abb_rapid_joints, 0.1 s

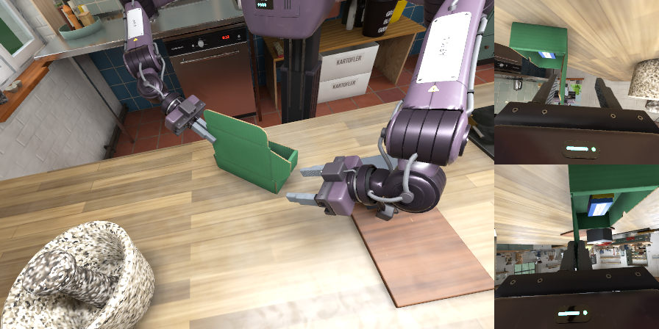R joints 84 40 -101 87 -27 31 61, 553 10 144, 2 84 -54, -100 2 0, 5. L joints 91 46 -117 50 -49 73 24, 597 282 142, -1 -84 -54, 100 -1 0, 64. Torso joints 814. Base. Camera 874 377 566, -50 -41 -76, -51 85 -13
T_ROB_R: MoveAbsJ [83.9,39.8,-100.9,87.2,-27.4,30.9,60.7], vmax, fine, tool0;
T_ROB_R: g_MoveTo 4.8;
T_ROB_L: MoveAbsJ [91.5,45.6,-117.1,50.4,-48.8,73.3,23.8], vmax, fine, tool0;
T_ROB_L: g_MoveTo 63.8;
Set_torso [814.0];
Set_base [0.0,0.0,0.0];

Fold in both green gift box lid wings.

T_ROB_R: MoveAbsJ [84.0,39.9,-100.9,87.6,-27.4,30.5,60.8], vmax, fine, tool0;
T_ROB_R: g_MoveTo 0.0;
T_ROB_L: MoveAbsJ [90.2,42.5,-114.7,48.5,-48.7,71.9,25.4], vmax, fine, tool0;
